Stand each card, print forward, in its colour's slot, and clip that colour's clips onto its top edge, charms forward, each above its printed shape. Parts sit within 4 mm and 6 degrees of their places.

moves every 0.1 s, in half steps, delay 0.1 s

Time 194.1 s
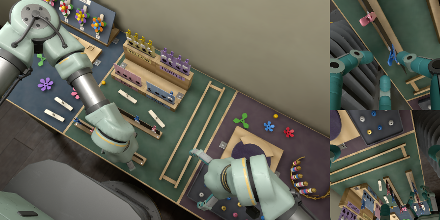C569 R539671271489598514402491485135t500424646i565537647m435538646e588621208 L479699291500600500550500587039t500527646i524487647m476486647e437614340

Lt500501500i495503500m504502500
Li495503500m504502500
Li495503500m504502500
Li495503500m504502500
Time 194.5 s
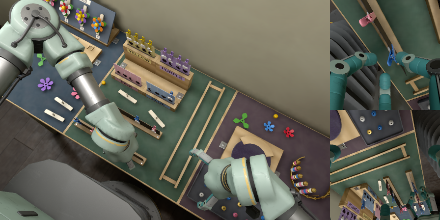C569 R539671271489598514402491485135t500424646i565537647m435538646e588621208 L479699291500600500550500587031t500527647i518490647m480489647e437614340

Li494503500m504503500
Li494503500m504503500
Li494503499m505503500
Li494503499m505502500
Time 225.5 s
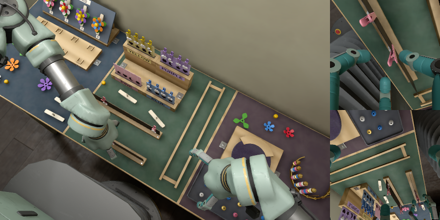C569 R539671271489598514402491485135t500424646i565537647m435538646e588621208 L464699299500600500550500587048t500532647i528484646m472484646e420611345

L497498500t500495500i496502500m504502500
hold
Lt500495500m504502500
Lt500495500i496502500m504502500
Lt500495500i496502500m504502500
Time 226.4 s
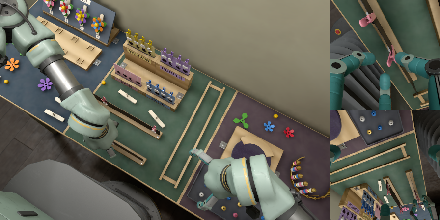C569 R539671271489598514402491485135t500424646i565537647m435538646e588621208 L465699299500600500550500587032t500526647i521488646m480488646e420611345

Li496502500m504502500
Li496502500m504502500
Li496502500m504502500
Li496502500m504502500
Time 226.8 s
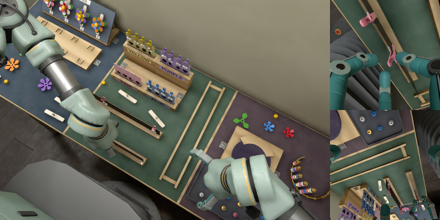C569 R539671271489598514402491485135t500424646i565537647m435538646e588621208 L464699299500600500550500587026t500527646i516490646m484491646e420611345

Li496503500m504503500
Li496503500m504503500
Li496503500m504503500
Li496502500m504502500
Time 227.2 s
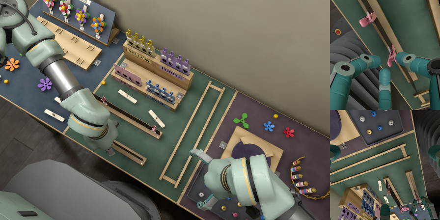C569 R539671271489598514402491485135t500424646i565537647m435538646e588621208 L464699299500600500550500587019t500527646i512493647m488493647e420611345

Li496502500m504502500
Li496502500m505502500
Li496503500m505503500
Lt500498499i497502498m503502498
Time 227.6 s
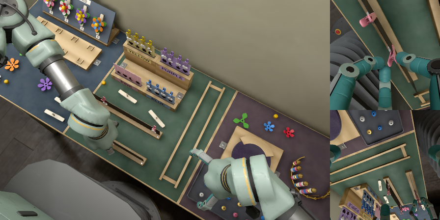C569 R539671271489598514402491485135t500424646i565537647m435538646e588621208 L464699299500600500550500587014t500526646i508495647m492496647e420611345

Lt500489496i487507491m513507491
Lt500480491i476513480m523513480
Lt500474487i470516472m530516472
hold
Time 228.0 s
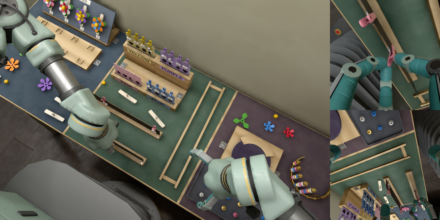C569 R539671271489598514402491485135t500424646i565537647m435538646e588621208 L465699299500600500550500587007t500524645i506499645m495499645e420611345

Li471514474
hold
hold
hold
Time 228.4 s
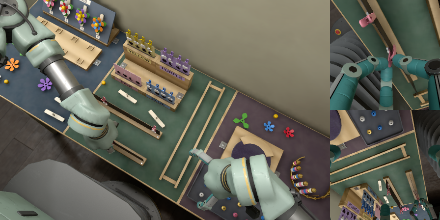C569 R539671271489598514402491485135t500424646i565537647m435538646e588621208 L465699299500600500550500587004t500521644i505500644m495500645e420611345

L497480497
L497456497
L497424500
L499404508
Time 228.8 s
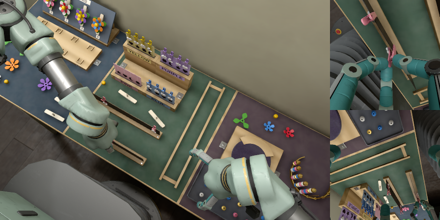C569 R539671271489598514402491485135t500424646i565537647m435538646e588621208 L464695299500600500550500587004t500521644i505500644m495500645e420610345

L509408539
L521426573500498500500
L530454604
L533474620e463470499
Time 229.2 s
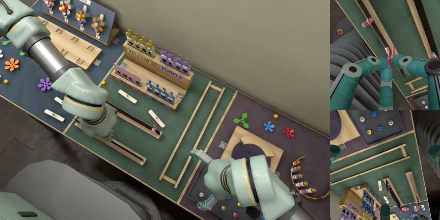C569 R539671271489598514402491485135t500424646i565537647m435538646e588621208 L466683304500600500549500587004t500521644i505500644m495500645e415599345

L534486627
L535488629
L536488628503498500500
L538490626
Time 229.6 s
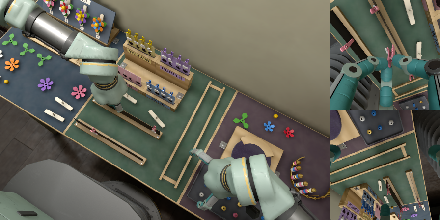C569 R539671271489598514402491485135t500424646i565537647m435538646e588621208 L472679327500600499549501587004t500521644i505500644m495500645e409595345

L542494618
L544498608
L542500590
L534502568
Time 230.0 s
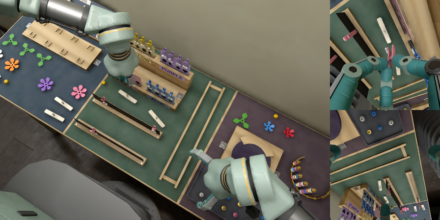C569 R538671271489598514402491485135t500424646i565537647m435538646e588621208 L479679347499600500548500588004t500521644i505500644m495500645e412595345

L520500540
hold
hold
L499498498
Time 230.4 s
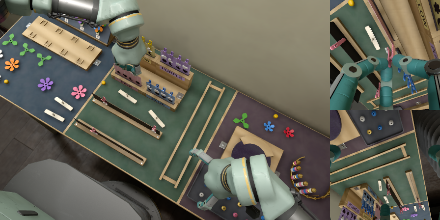C569 R539671271489598514402491485135t500424646i565537647m435538646e588621208 L483679354499600500548500588004t500521644i505500644m495500645e417597344

L499498498
hold
L498500501
L501504504501502502500
L502514506
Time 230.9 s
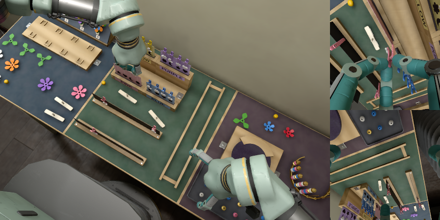C569 R539671271489598514402491485135t500424646i565537647m435538646e588621208 L483679354499600501548500588004t500521644i505500644m495500645e417597344

L503524503
L500534500
L496540498
L496540498
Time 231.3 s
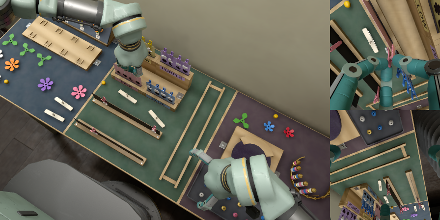C569 R539671271489598514402491485135t500424646i565537647m435538646e588621208 L484683355498600501549500587004t500521644i505500644m495500645e419599344

L496534498
L497526497
L496518498
L499512498
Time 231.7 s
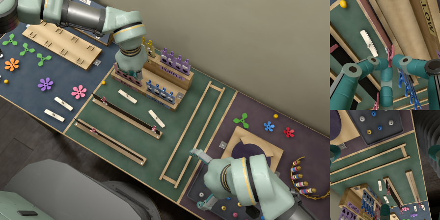C569 R539671271489598514402491485135t500424646i565537647m435538646e588621208 L484689355498600501549500587004t500521644i505500644m495500645e419603345

L497506500
hold
hold
hold
L496496495t500489495i484508489m516508489
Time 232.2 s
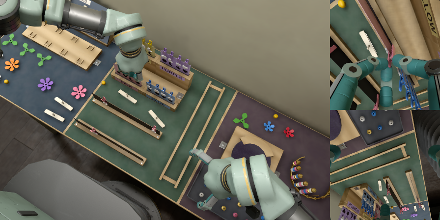C569 R539671271489598514402491485135t500424646i565537647m435538646e588621208 L484691355498600501549500587004t500521644i505500644m495500645e420604345

L494496492t500501500i499500500m501500500
L494496492t500501500i501500500m499500500
L495498494t500501499i502499499m498500499
L496498495t500501499i502499499m497499499
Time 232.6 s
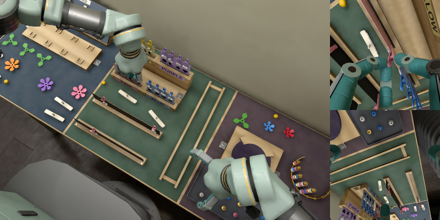C569 R539671271489598514402491485135t500424646i565537647m435538646e588621208 L483691354498600501549500587008t500524645i506499645m494499646e419604345

Lt500507500i510494500m489494500
L496494498t500516501i518488501m477485500
L497488500t500514502i517488502m480487501
L499472496t500506501i512491501m488491501
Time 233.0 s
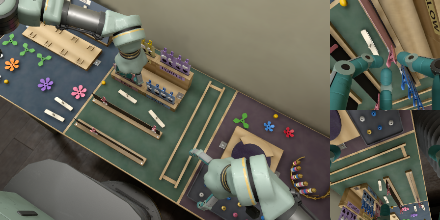C569 R539671271489598514402491485135t500424646i565537647m435538646e588621208 L483691354498600501549500587027t500531645i515494645m484493645e419604345

L503458487t500498501i506495501
L515460455t500494500
L525476420t500494500
L536494389499500498500
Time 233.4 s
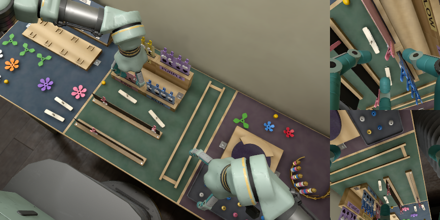C569 R538671271489598514402491485135t500424646i565537647m435538646e588621208 L484686352499600501549500587049t500536647i527485646m472484646e419601345

L540504378
L540508375
L540510375499502498500e567506481
L539510376
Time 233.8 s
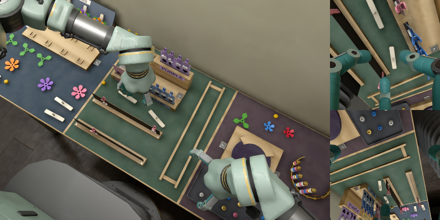C569 R539671271489598514402491485135t500424646i565537647m435538646e588621208 L491686334499600501549500587047t500532646i527484646m472484646e426601343

L537516380
L529536402499500498500
L521556431
L508564462
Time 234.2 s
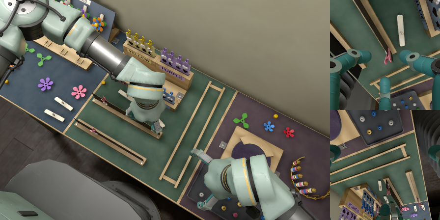C569 R539671271489598514402491485135t500424646i565537647m435538646e588621208 L497689314500600501550499587047t500532646i527484646m472484646e438602339

L501556486
L497534497
hold
L499502498
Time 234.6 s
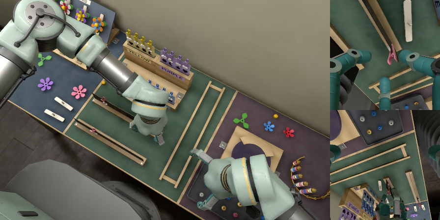C569 R539671271489598514402491485135t500424646i565537647m435538646e588621208 L499698310500600500549500587047t500532646i527484646m472484646e442610338

hold
hold
hold
Lt500495500i496502500m503502500
